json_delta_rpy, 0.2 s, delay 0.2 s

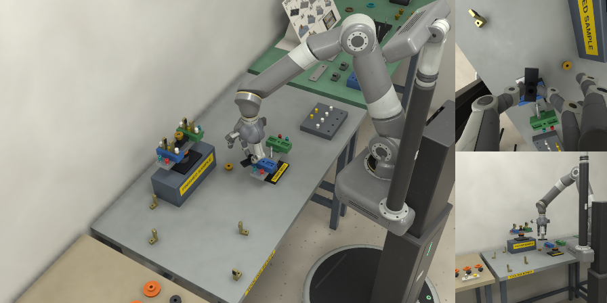R 472 233 174, 1 0 -100, 97 -25 1, 18, tips 0 -22 175, 30 95 176, 0 19 178, -30 108 170. Base. Camera -455 1213 1494, 53 -49 -69, -72 -69 -6

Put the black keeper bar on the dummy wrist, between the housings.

{"arm": {"position": {"x": 0.7, "y": -38.2, "z": 2.8}, "rotation": {"roll": 0.0, "pitch": 0.1, "yaw": 8.3}, "grip": 0.02}}
